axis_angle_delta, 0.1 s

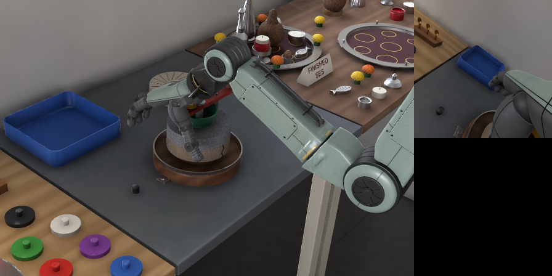R 344 -500 93, 5 -1 -100, 33 -94 2, 115, tips 19 -35 134, 27 147 134, 6 147 135, -16 148 131. Base. Camera 871 519 854, -44 -71 -55, -86 50 4

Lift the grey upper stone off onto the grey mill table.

position: -4.1 -0.9 2.8; rotation: 0.20 -0.98 -0.01 1.0; thumb: 0.0 0.1 0.1; index: 0.0 -0.2 0.1; middle: 0.0 -0.1 0.0; ring: 0.0 0.0 0.0
base: 0.0 0.0 0.0
